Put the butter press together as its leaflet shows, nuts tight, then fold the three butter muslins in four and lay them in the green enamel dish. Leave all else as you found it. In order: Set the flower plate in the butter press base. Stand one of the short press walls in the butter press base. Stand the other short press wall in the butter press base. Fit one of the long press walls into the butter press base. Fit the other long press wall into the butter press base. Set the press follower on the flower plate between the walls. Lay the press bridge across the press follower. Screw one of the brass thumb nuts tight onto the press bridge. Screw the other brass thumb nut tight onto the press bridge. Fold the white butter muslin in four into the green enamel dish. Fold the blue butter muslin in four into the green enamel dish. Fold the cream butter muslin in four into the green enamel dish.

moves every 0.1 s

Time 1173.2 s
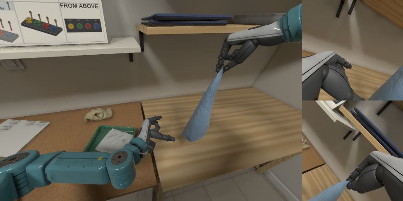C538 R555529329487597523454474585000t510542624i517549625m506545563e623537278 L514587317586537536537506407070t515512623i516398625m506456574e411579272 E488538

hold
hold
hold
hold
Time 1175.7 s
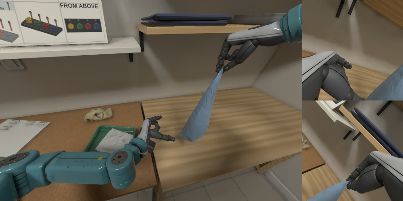C538 R555529329487597523454474585000t510542624i517549625m506545563e623537278 L514587317586537536537506407070t515512623i516398625m506456574e411579272 E488538

hold
hold
hold
hold
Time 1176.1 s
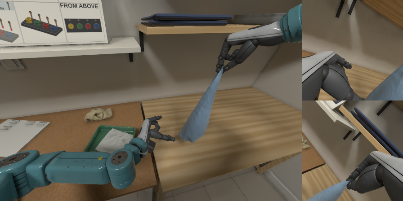C538 R555529329487597523454474585000t510542624i517549625m506545563e623537278 L514587317586537536537506407070t515512623i516398625m506456574e411579272 E488538

hold
hold
hold
hold
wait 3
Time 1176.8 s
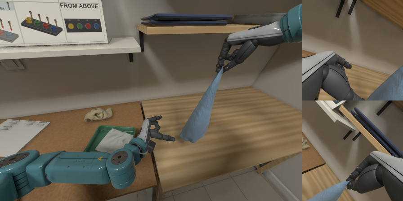C538 R555529329487597523454474585000t510542624i517549625m506545563e623537278 L514587317586537536537506407070t515512623i516398625m506456574e411579272 E488538

hold
hold
hold
hold
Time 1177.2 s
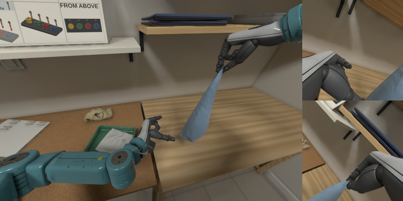C538 R555529329487597523454474585000t510542624i517549625m506545563e623537278 L514587317586537536537506407070t515512623i516398625m506456574e411579272 E488538

hold
hold
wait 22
R500500500500499500500
R500500499500497500500
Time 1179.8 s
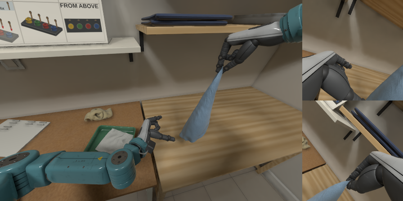C538 R555529329487597523453474584000t510542624i517549625m506545563e623537278 L514587317586537536537506407070t515512623i516398625m506456574e411579272 E488538

R501500499500495500500
R501500499500494500500
R501500498500492500500
R501500498500490500500
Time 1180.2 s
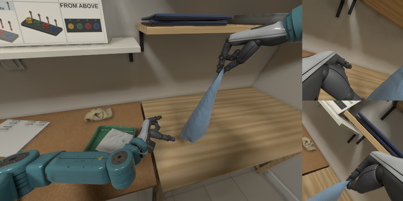C538 R555529328485596522444474579000t510542624i517549625m506545563e624538277 L514587317586537536537506407070t515512623i516398625m506456574e411579272 E488538

R501500497500489500500
R501500497500488500500
R501499497500487500500
R501500498499486500500
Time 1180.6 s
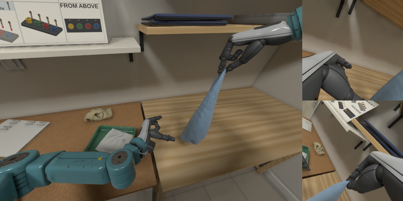C538 R556529327481597518431474567000t510542624i517549625m506545563e625538275 L514587317586537536537506407070t515512623i516398625m506456574e411579272 E488538

R501500498499486500500
R501500497500487500500
R501500497500487500500
R501500497500487500500
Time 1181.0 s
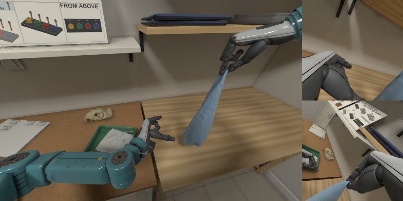C538 R556529326478597514419474552000t509543624i517549625m506545563e625539276 L514587317586537536537506407070t515512623i516398625m506456574e411579272 E488538

R501500497500486500500
R501500497500486500500
R501500497500487500500t511527487
R501500498500487500500t510518492i502489492
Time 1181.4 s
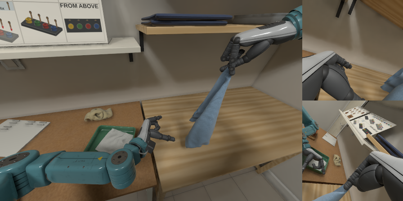C538 R556529324476596510410474535000t508556618i521529615m506546562e623541278 L514587317585537536537506407070t515512623i516398625m506456574e411579272 E488538

R501500498499487500500i502493495
R501500497500487500500
R501500497500487500500i501494497
R501500497500487500500
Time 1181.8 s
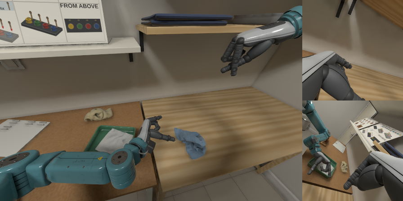C538 R557529323474596504405474517000t508556619i520531617m506547563e621542282 L514587317585537536537506407070t515512623i516398625m506456574e411579272 E488538

R500500498500487499500t507487506i496520509m500497504
R500500497500486499500m500497507
R501500497500486500500i497517507m500497509
R501500497500487500500t507494502i499511504m500499507
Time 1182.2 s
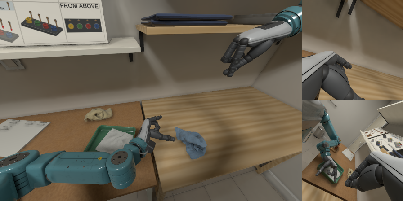C538 R557529322474597500404474497000t507548622i518541622m506543570e617542287 L514587317585537536537506407070t515512623i516398625m506456574e411579272 E488538

R501500498500487500500m500500505
R500500498499487500500m500500503
R500500498499488500500t506499501i500506503m500500501
R500500498500490499500m500500498
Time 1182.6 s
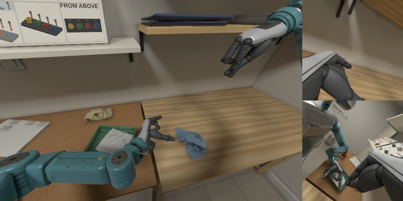C538 R557529321474596494406474480000t508549622i519542622m506543573e613543292 L514587317585537536537506407070t515512623i516398625m506456574e411579272 E488538

R500500498500492499500m500500497
R501500498500493500500t505494502i500509503m500500499
R501500499500494500500m500500501
R500500499500496500500m500500502
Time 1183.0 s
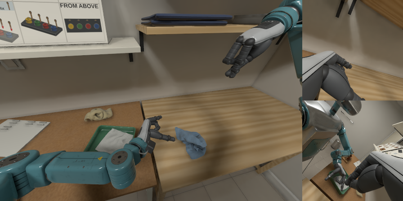C538 R558529320475597492408474470000t508547622i519543623m506544572e610542294 L514587317586537536537506407070t515512623i516398625m506456574e411579272 E488538

Rt504495502i501509503m500500502
Rm500500502
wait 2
Rt503495501
hold
Rt503496501i501507503
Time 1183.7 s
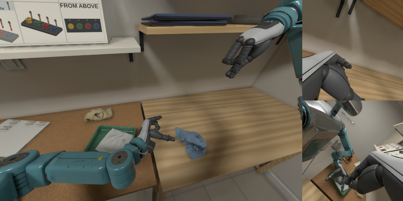C538 R557529320476597492408474470000t509546622i520544623m506544574e610542294 L514587317586537536537506407070t515512623i516398625m506456574e411579272 E488538

Rt502498501i501506502
Rm500500499
Rt502501500i501500500m500500497
hold
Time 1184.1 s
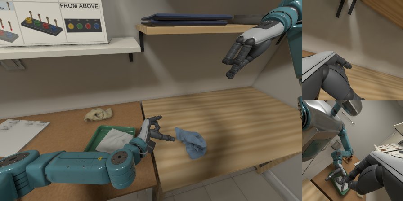C538 R557529320476597492408474470000t509545622i521549625m506544573e610542294 L514587317586537536537506407070t515512623i516398625m506456574e411579272 E488538

Rt502501500m500500497
Rt502501500m500500497
hold
hold
Rt502501500m500500499
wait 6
Ri499499500
hold
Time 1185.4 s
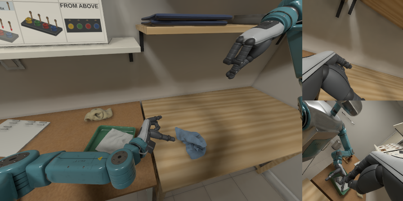C538 R557529320476597492408474470000t510546622i521549625m506544568e610542294 L514587317586537536537506407070t515512623i516398625m506456574e411579272 E488538

hold
Rt502500501i499500500
Rt502499500i500501500m500500502
Rt502499500i500502500m500500503
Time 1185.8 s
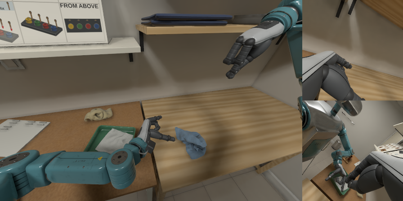C538 R557529320476597492408474470000t510545622i520548625m506544569e610542294 L514587317586537536537506407070t515512623i516398625m506456574e411579272 E488538

Rt502498501i500502501m500500503
Rt502500500i500502501m500500503
hold
Rt502502499i500499499m500499500
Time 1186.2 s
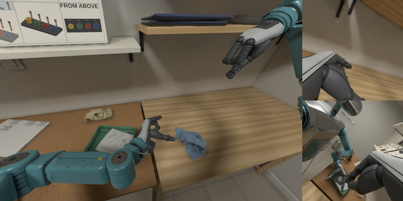C538 R557529320476597492408474470000t510544622i520549625m506544573e610542294 L514587317586537536537506407070t515512623i516398625m506456574e411579272 E488538

Rt502502500m500500498
Rt502500500i500501500
hold
Rt502500500i500504501m500500501
Rt502501500i501503501
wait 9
Rt501499500i500504501m500500501
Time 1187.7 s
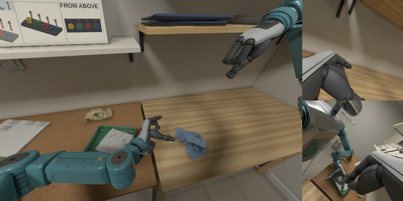C538 R557529320476597492408474470000t509544622i521547625m506543572e610542294 L514587317586537536537506407070t515512623i516398625m506456574e411579272 E488538

Rt500490502i499518504m500500511
Rt501469504i501538504m499510533
Rt500462503i503551500m498539549
Rt503458499m498560540
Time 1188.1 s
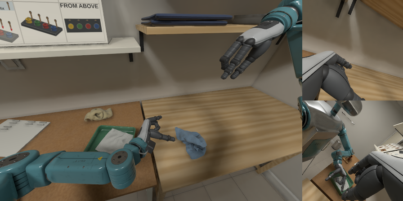C538 R557529320476597492408474470047t510512626i522585629m505564616e610542294 L514587317586537536537506407070t515512623i516398625m506456574e411579272 E488538

Rt504470496i501523496m499552519
Rt504482497i500514497
Rt502491498i499511497m500510499
hold
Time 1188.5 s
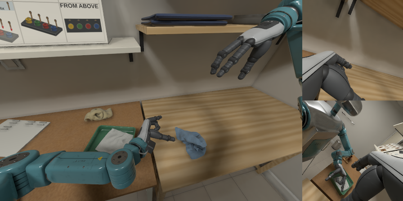C538 R557529320476597492408474470096t514488623i522603625m504605625e610542294 L514587317586537536537506407070t515512623i516398625m506456574e411579272 E488538

hold
R499505502t501509501i500495501m500494500 L499500500t500490501i499505500
R498510505500500499500t501512502i499488501m500488500 Lt500485501i499510500
R497516508t501513501i499488500m500488500 Lt500485501i500510500
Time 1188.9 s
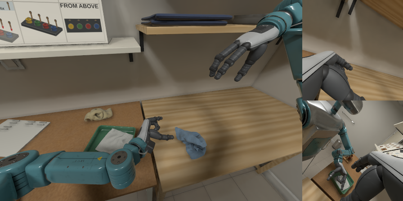C538 R557531321476597492408475470085t515497624i521596626m504597625e610543294 L514587317586537536537506407054t515501624i515407627m506456574e410579272 E488538

R495520510501499498500t500513500i499490499m500488500 L499500500t500487500i500506499
R494526512501499498500t500511500i500489500m500488500 L498500500t500487500i500507499
R493530515501500497500t500512500i500487500m500488500e500509499 L498500499t500487500i500511500
R493534516501500497500t500513500i500487500m500488500 L498500499t500488500i500511500
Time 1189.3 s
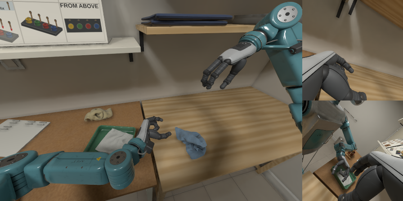C538 R554543327480598493407479469056t515511625i521581625m504583625e609547295 L513587317586537536537506407034t515486624i515418626m506456574e410578272 E488538

R493537516502499497500t500511500i500488500m500488500 L497500499t500490500i500512500
R492539516502499497500t500509500i500495500m500489500 L497500499t500491500i500512500
R493539515501500497500t500502500i500495500m500495500 L497500498500499500500t500492500i500511500
R494538514501500497500t500503500i500496500m500497500 L497500498t501495499i501507499m500500499
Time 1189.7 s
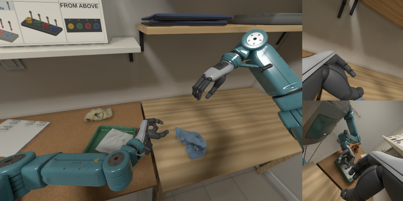C538 R551560333484599494407483468037t515520625i521572625m504572625e608553295 L512587316585537537538506407016t515475624i515431626m506456574e409579271 E488538

R494538513501499497500t500499500i500499500m500499500 L497500498t500501500i500502500m500500501
R493539513502499497500t501508498i500496499m500496499 L497500499t500501500i500502500m500500501
R494539512502499497500t500502500i500499500m500499500 L496500499t501490498i501512497m500500499
R495539511501500497500t500506499i500496500m500499500 L496500498t500499500i500501500m499500500
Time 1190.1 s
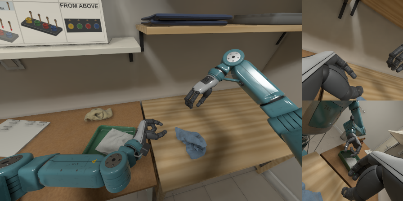C538 R549576339488599496407488466030t515524624i521569625m504569625e605559296 L510587315585537537538506408008t516471623i516439624m506456574e408579270 E488538

R495539510501500497500t501512497i500492498m500496499 L496500498t500496499i500504499m500500499
R495539510502499497500t500499500i500501500m500501500e495510500 L497500498t499503501i499494501m500500501
R495540509502499497500e495510500 L496500498i499496501
R496540508501500497500 L496500498
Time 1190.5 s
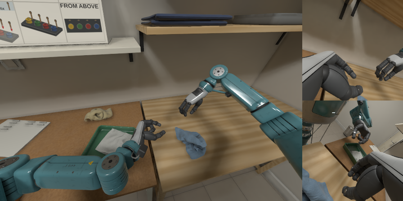C538 R547594343493600497407492465029t515526624i521569625m504569625e603564296 L508587314585537537538506408012t515473624i515434625m506456574e406579269 E488538

R496540508501500497500 L495500498500500501500
R496540508501499497500 L495500498
R496540507502499497500 L495500497
R497539505 L496500497
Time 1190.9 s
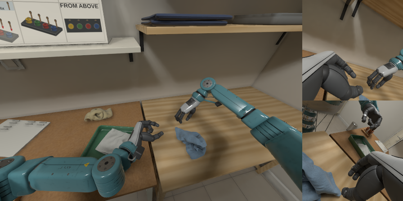C538 R546611346497600499407497464031t515524624i521570625m504570625e599570296 L506587313585538537538506408013t515473624i515433626m506456575e404579268 E488538

R498536504501500498500 L496500498
R498531504501500498500 L496500498
R498525504501500498500 L496500498e496497499
R499519502 L497500498
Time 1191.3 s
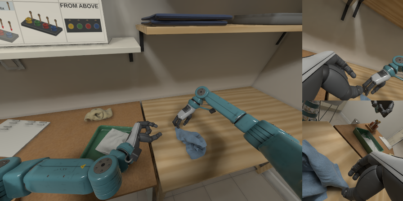C538 R545624348500600499407499464031t515524624i521570625m504570625e595575296 L505587312585538537538506408013t515473624i515433626m506456575e402578267 E488538

R499514501501500499500
R500507501
R500502500
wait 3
R500501500
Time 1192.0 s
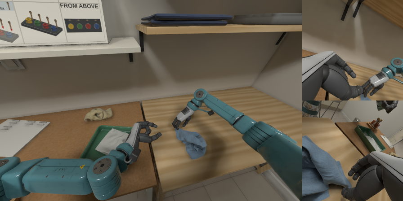C538 R545626348500600500407500464031t515524624i521570625m504570625e594576296 L505587312585538537538506408013t515473624i515433626m506456575e402578267 E488538

R500503500
R500505499
R500506499
R500506499500499500500
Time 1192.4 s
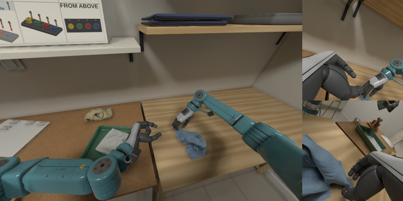C538 R545628348500600500407500464031t515524624i521570625m504570625e594577296 L505587312585538537538506408013t515473624i515433626m506456575e402578267 E488538

R500506499
R499506499
R500506500
R500506500
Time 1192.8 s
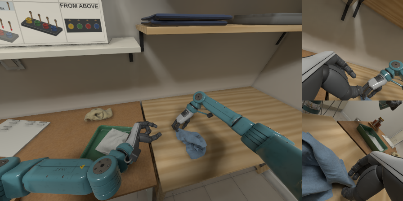C538 R545631347500600500407500463031t515524624i521570625m504570625e593577295 L505587312585538537538506408013t515473624i515433626m506456575e402578267 E488538

R500506499
R500506499
R500505500
R500505500
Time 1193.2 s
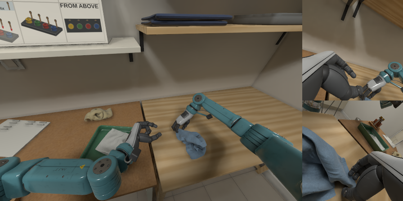C538 R545633347500600500407500463031t515524624i521570625m504570625e593578295 L505587312585538537538506408013t515473624i515433626m506456575e402578267 E488538

R500504500
R500500500
Ri500501501m500500501
hold
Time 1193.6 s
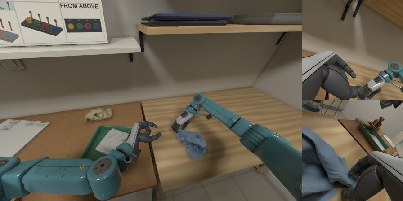C538 R544633347500600500407500463031t515524624i521569625m504570625e593578295 L505587312585538537538506408013t515473624i515433626m506456575e402578267 E488538

hold
Ri500501500
hold
Rt500504501i500494500m500494500
Ri500495500
Rt500504500i500494500m500494500
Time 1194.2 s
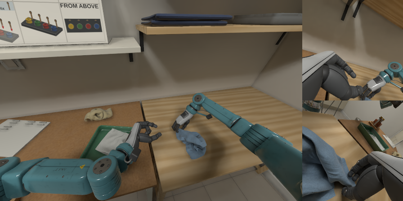C538 R545633347500600500407500463025t515526625i521566626m504566626e593578295 L505587312585538537538506408013t515473624i515433626m506456575e402578267 E488538

Rt500506500i500494500m500494500
Rt500506500i500494500m500494500
R501501500i500494500m500494500
R501502500t500505500i500494500m500494500
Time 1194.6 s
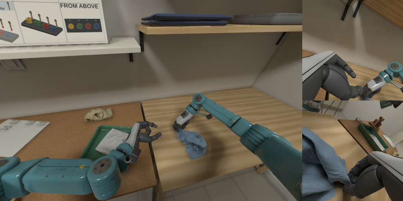C538 R545633347500600500407500463012t515532625i521559626m504559626e593578295 L505587312585538537538506408013t515473624i515433626m506456575e402578267 E488538

Rt500506500i500494500m500494500
R500503500t500506500i500493500m500494500
Rt500506499i500493499m500494499
Rt500506499i500493498m500494499
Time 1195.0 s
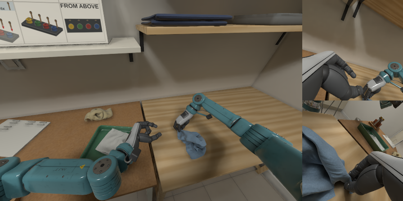C538 R545633347500600500407500463000t516538625i521553626m504552626e593578295 L505587312585538537538506408013t515473624i515433626m506456575e402578267 E488538

Rt500506499i500494498m500495499
Rt500511496i499491497m500496498
Rt502522491i498484493m501493496
Rt503532485i497477489m501489494
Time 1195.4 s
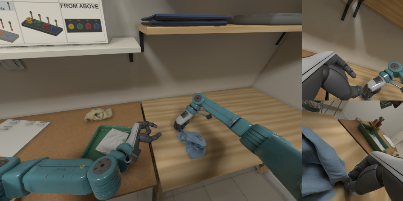C538 R544633347500600500407500463000t516538625i521551626m504550625e593578295 L505587312585538537538506408013t515473624i515433626m506456575e402578267 E488538

R501502500
hold
Rm502492495
R500503500
hold
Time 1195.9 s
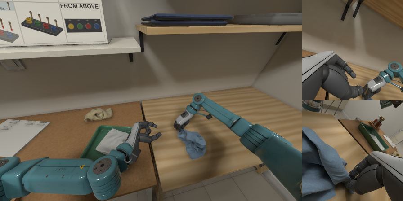C538 R545633347500600500407500463000t515540624i522551626m502547624e593578295 L505587312585538537538506408013t515473624i515433626m506456575e402578267 E488538

hold
hold
hold
hold
R500502500
hold
hold
R500503500
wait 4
R500502500
hold
hold
hold
R500498500
R501496499499501501500
R501491499
